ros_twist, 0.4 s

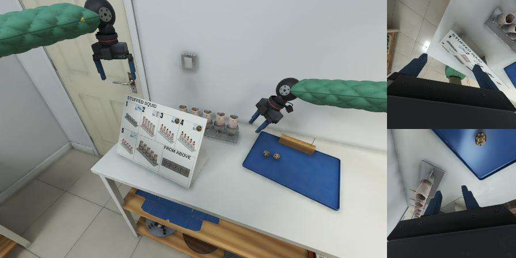R 771 -287 153, 9 38 -92, -92 -32 -22, 48. L 806 298 375, 0 0 -100, 0 -100 0, 110. Base. Camera 150 -1 641, 77 0 -63, 0 -100 0

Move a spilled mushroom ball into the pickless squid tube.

right_twist: {linear: {x: -0.074, y: -0.125, z: -0.071}, angular: {x: 0.54, y: 0.36, z: -0.40}}
right_gripper: {position: 0.045}
left_twist: {linear: {x: 0.000, y: 0.000, z: 0.000}, angular: {x: 0.00, y: 0.00, z: 0.00}}
left_gripper: {position: 0.110}
cmd_vel: {linear: {x: 0.000, y: 0.000}, angular: {z: 0.000}}
